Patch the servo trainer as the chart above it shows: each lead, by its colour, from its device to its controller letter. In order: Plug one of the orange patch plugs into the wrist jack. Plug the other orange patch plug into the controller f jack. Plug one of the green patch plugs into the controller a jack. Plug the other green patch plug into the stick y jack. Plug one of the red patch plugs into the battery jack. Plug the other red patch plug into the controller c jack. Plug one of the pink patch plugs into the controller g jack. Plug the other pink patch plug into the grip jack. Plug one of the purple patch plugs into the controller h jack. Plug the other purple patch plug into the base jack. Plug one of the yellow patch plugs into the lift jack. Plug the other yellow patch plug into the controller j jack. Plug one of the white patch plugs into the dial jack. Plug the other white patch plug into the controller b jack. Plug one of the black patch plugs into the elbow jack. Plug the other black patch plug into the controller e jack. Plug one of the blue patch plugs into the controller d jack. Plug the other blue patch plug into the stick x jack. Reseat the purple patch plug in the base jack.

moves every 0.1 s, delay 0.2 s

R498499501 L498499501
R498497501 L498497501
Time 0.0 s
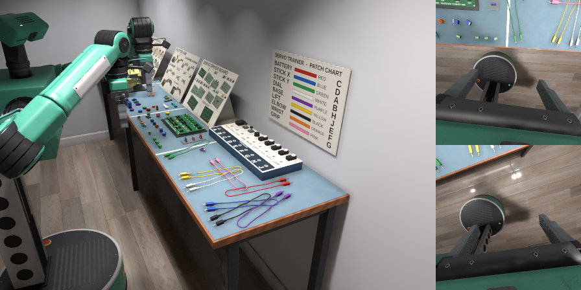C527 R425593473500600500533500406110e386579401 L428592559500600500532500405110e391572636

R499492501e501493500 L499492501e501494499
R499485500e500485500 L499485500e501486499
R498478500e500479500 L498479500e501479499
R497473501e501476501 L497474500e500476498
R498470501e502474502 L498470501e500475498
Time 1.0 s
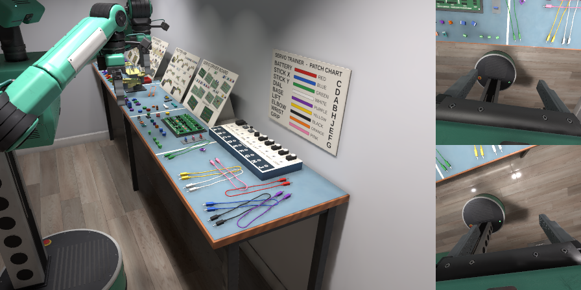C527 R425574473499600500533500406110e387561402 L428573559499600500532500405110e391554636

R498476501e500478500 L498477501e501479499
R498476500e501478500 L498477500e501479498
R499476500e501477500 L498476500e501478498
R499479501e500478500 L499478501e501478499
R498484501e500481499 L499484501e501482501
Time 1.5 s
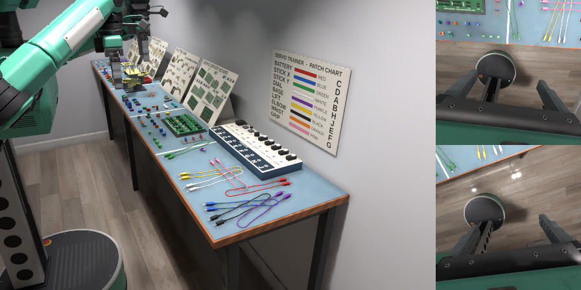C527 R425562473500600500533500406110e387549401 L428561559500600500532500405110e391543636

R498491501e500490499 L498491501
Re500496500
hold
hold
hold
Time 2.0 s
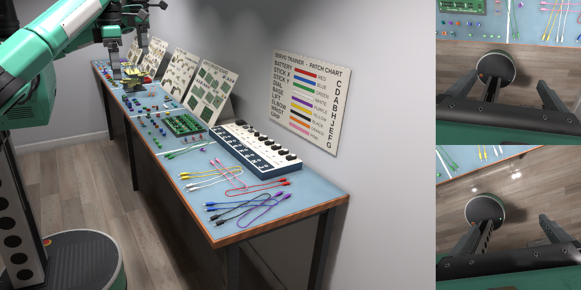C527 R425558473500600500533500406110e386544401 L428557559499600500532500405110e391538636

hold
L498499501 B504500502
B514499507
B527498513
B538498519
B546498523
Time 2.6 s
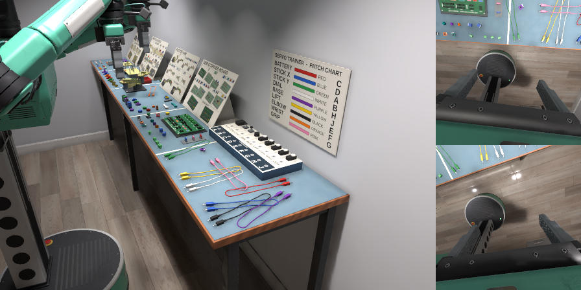C527 R430557476500600500535500406110e394544404 L432556563500600500534500406110e394538639

B550497525
B550497525
B545497522
B535498517
B523499512
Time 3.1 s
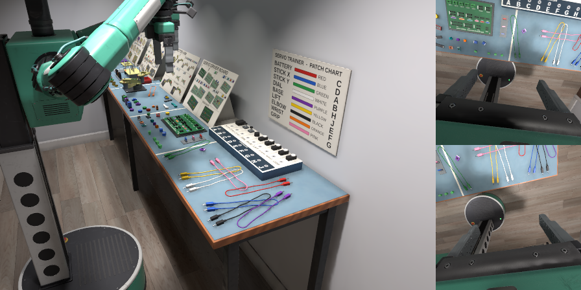C527 R461558495499600500542500409110e429544419 L455557581499600500541500409110e409538654

hold
hold
hold
hold
hold
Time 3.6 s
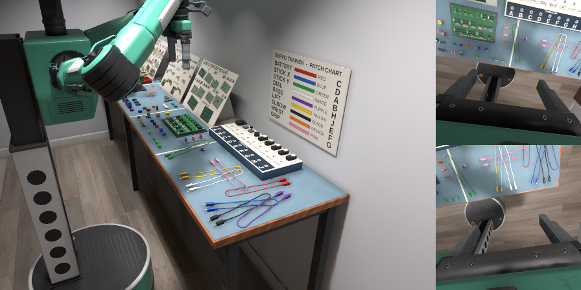C527 R465558500500600500544500410110e437545423 L458556585500600500543500410110e412537657

hold
hold
hold
hold
hold
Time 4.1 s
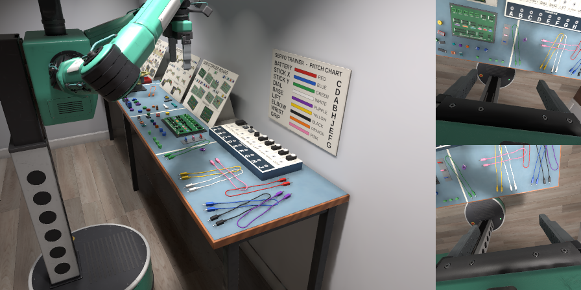C527 R466558500500600500544500410110e437544424 L459557586499600500543500410110e412538657

L498500503500500500460
L494501512500500500460e493495511
L487502522500500500460e484490523
L480502536500498500460e471480535
L474504546500497500460e459474543
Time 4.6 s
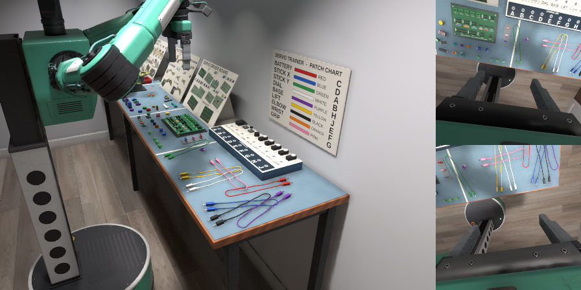C527 R467558500499600500544500410110e437544424 L457558590499600500543500410067e409535662

L470505555500495500473e450474548
L468507561500493500500e450490549
L468508564500490500500e452506548
L469510565500487500500e452515546
L470511565500485500500e450516542
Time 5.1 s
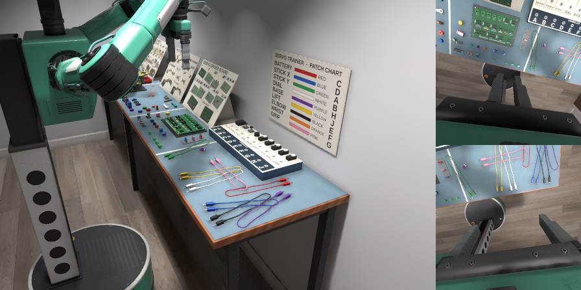C527 R466558500500600500544500410110e437544423 L442561618500600500553500415019e384528687

L469512565500484501500e448517538
L469512565500483501500e447519533
L470513565501483500500e447520528
L472515565501483500500e447521524
L473516565500483500500e448523520
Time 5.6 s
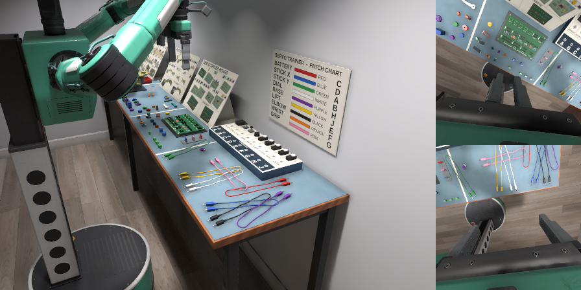C527 R466558500500600500544500410110e437545423 L427568651500600499575499434019e356537706

L473517565500483500500e450522515
L473518565501482500500e452521511
L474520564501482500500e454521508
L475522563501483500500e459520505
L476524563501483500500e464517502
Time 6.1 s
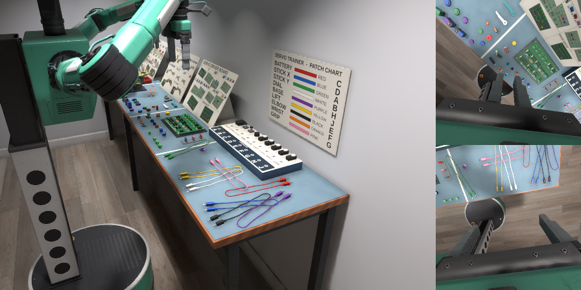C527 R466558500500600500544500410110e437544423 L414578685501600499592499460019e329549714

L477525563501483500500
L478528562500483500500
L479530561500483500500
L480533560501483500500
L481536558501484500500
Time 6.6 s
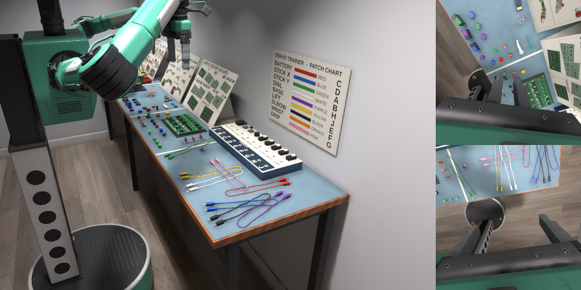C527 R466558500500600500544500410110e437544423 L402592717500600499599500490019e312558714

L483540556501487500500
L485543553501489500500
L486548549501491500500
L488553544501493500500
L490558538
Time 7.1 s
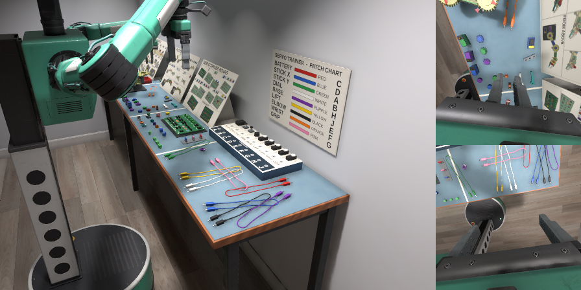C527 R466558500500600500544500410110e437544423 L393614746500600499599500513019e307564714

L493560531501499499500
L496556521e513508503
L498549512
L500537505
L500527501
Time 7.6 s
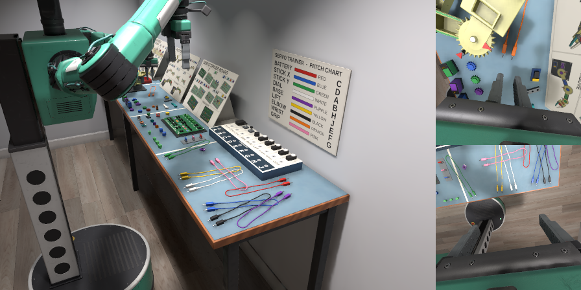C527 R466558501500600500544500410110e437544423 L389643761500600500599500517019e311569715

L501514499
hold
L500499499
hold
hold
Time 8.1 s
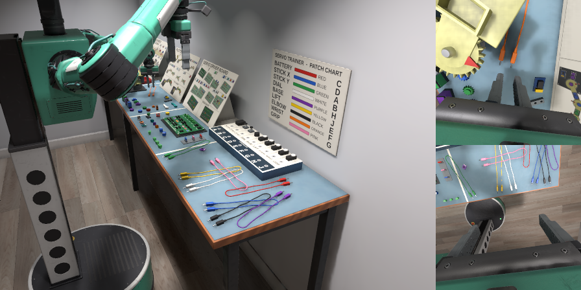C527 R466558500500600500544500410110e437544423 L389651762500600500599500517019e313571715

hold
hold
L499498498
hold
L499498499
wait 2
L501502503504500501500
L502505506509501501500
L502508507514502502500
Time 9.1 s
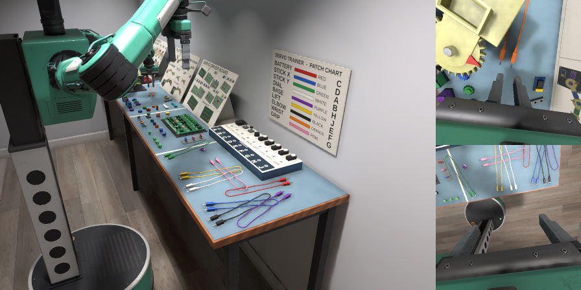C527 R466558500500600500544500410110e437544423 L389650761500600501599500517019e313571715

L501508507519503503500
L501510507523503503500
L501513507524503503500
L501518507519503502500
L500523507511502501500
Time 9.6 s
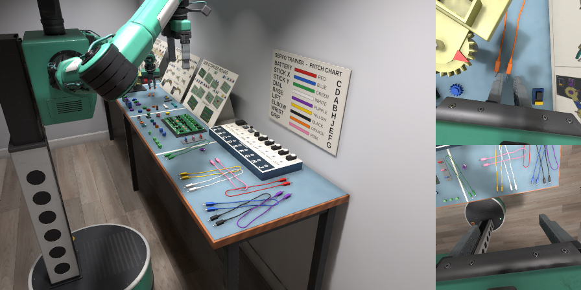C527 R466558500500600500544500410110e437544423 L390656766496595532599500513019e312572715

L500522506505501500500
L499517505
L499508502
L499502500500500500481
L499499499
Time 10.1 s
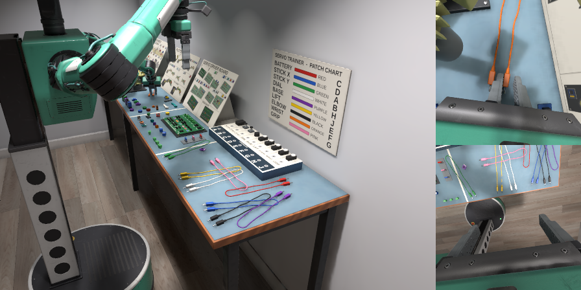C527 R466558500500600500544500410110e437544423 L390666769495589545599500511019e316575715

hold
hold
hold
hold
L500494497
L501488493
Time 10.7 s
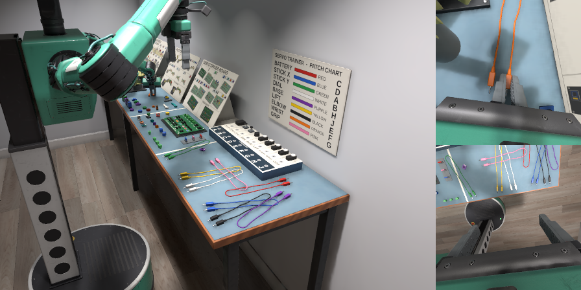C527 R466558500500600500544500410110e437544423 L390666769495589545599500511010e316575715

L501480489
L501473485
L502464480
L503457475e487487499
L502452472500500500500
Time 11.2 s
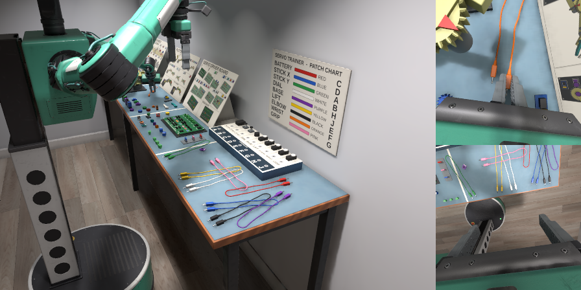C527 R466558500500600500544500410110e437544423 L391655763495589545599500510010e311572715

L502448471500501500500
L500445472501506500500
L498442475503511500500
L496438479505514500500
L494436483507516500500
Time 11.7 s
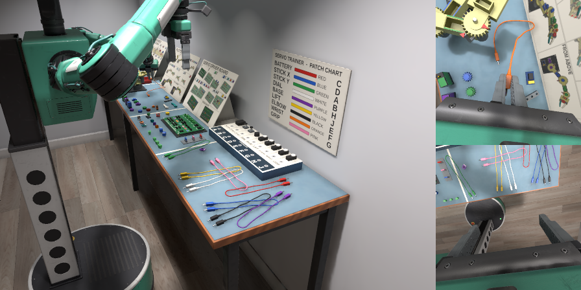C527 R466558500500600500544500410110e437544424 L392629749500588547600499502010e301567713

L492434488508518500500
L490433492508518499500
L488432495507518499500
L486433498507518498500
L484434501507517497500
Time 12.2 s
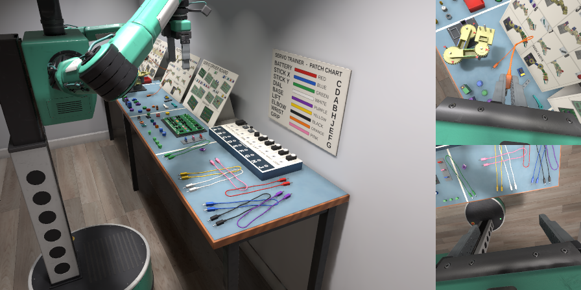C527 R466558500500600500544500410110e437544424 L388595743517581556596500471010e288566708

L482435503507517497500
L483438505507516497500
L484442506506515496500
Re500499500 L486446505505514496500e497504499
L487449505504513497500
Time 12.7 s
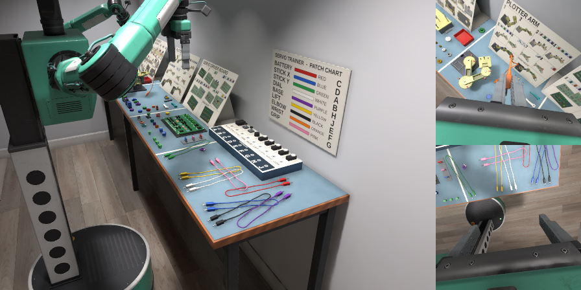C527 R466558500500600500544500410110e437544424 L380563745539573556583500444010e279567704

L490451502503512498500
L492455498501511500500
L494455494501510500500
L495457489500510500500
L497461481500511500500
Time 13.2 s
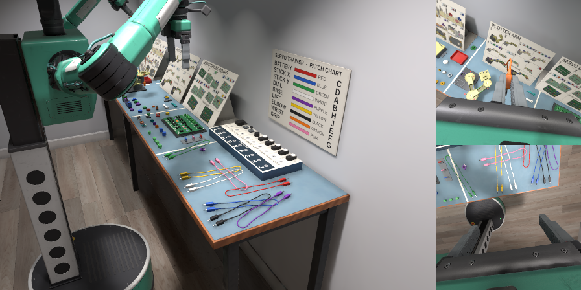C527 R466558500500600500544500410110e437544424 L375538745552570549568500427010e283565706

L499467473500511500500
L501474465501511500500
L503480459500511500500
L505486452500511500500
L507491448500511500500
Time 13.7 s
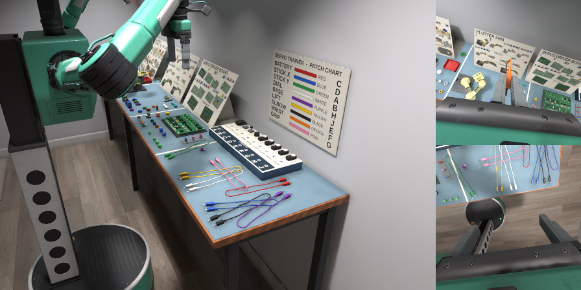C527 R466558500500600500544500410110e437544424 L375523731561569538553500415010e289560708

L509494444500511500500
L511496443499511500500e507489501
L513497441498511502500
L514498439498511503500
L518499437498512504500
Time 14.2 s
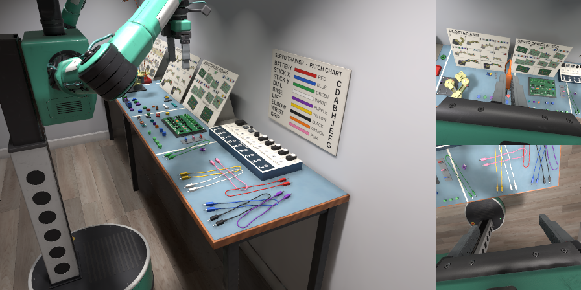C527 R466558500500600500544500410110e437544424 L381520703567570526536500407010e293555709

L520500436498513504500
L521501435499513505500
L521501434499512505500e534469500
L522501434499512505500e536467498
L521501433499512504500e540467495
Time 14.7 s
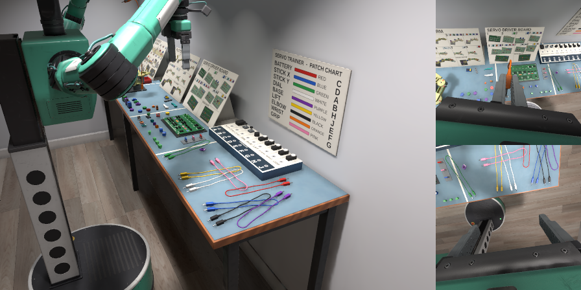C527 R466558500500600500544500410110e437544424 L391520670564576510515501401010e309542711

L521501433499513504500e544468493
L522501434499513504500e547468489
L522501437499512505500e548468486
L521501440499511504500e547471483
L521501443499511504500e545473481
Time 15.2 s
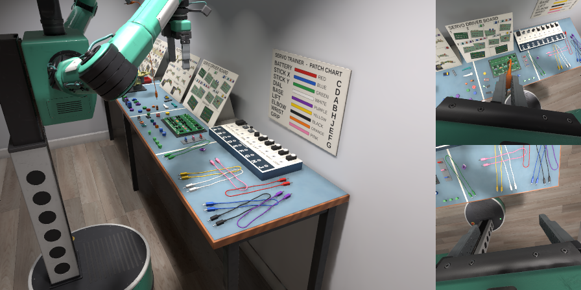C527 R466558500500600500544500410110e437544424 L403520637558581497493501400010e331524706

L520502447500510503500e544476479
L520502451500509503500e542479477
L519502455500508502500e539483477
L517501462e532485478
L513500470e524487481
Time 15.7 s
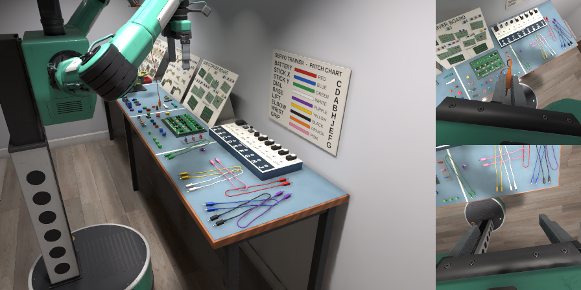C527 R466558500500600500544500410110e437544423 L414521610552585488477500403010e353512694

L509500478e517490485
L505500485
L502500493
L500499498
hold
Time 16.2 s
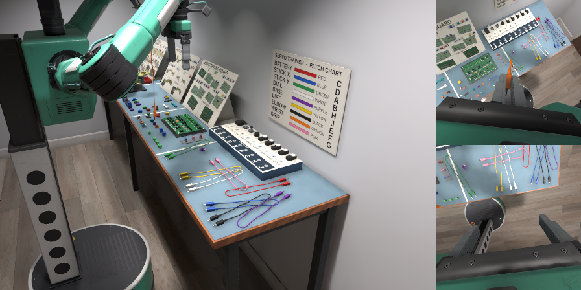C527 R466558500500600500544500410110e437544423 L419522599552585487476500403010e361507687

hold
hold
hold
L497500501
L496500502
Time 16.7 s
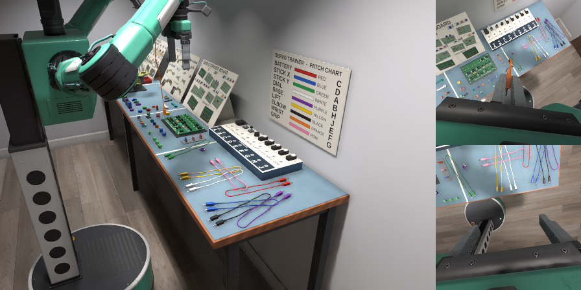C527 R466558500500600500544500410110e437544423 L419522599552585487476500403010e361507687

hold
hold
hold
hold
hold
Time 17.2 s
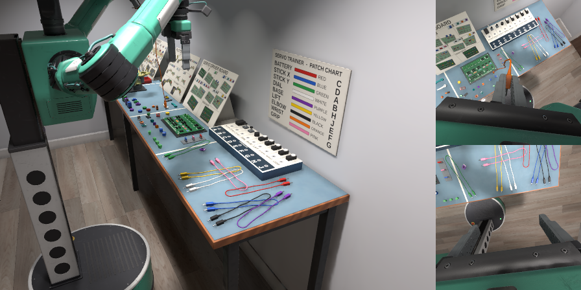C527 R466558500500600500544500410110e437544423 L419522599552585487476500403010e361507688

hold
hold
hold
hold
hold
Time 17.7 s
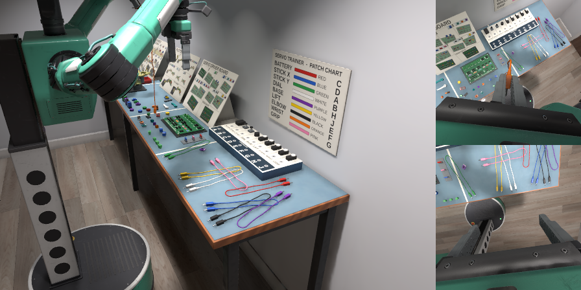C527 R466558500500600500544500410110e437544423 L419522599552585487476500403010e361507688

hold
hold
hold
hold
hold
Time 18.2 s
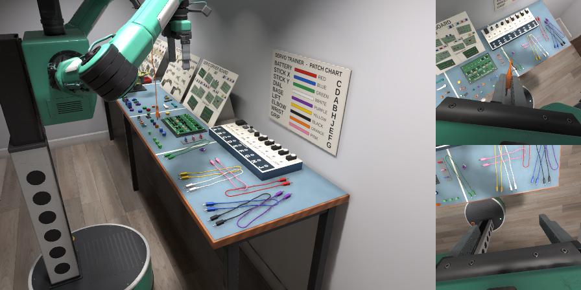C527 R466558500500600500544500410110e437544423 L419522599552585487476500403010e361507688

B500496500
B500486500
B500473500
B501460501
B501449501
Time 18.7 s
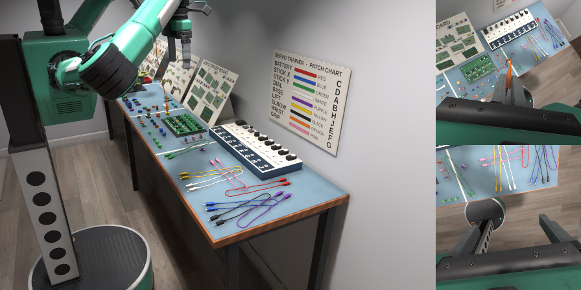C527 R468557497500600499544499410110e439544419 L420522596552584486476499403010e363507683

B501441500
B500437500
B500437500
B501440501
B501446500
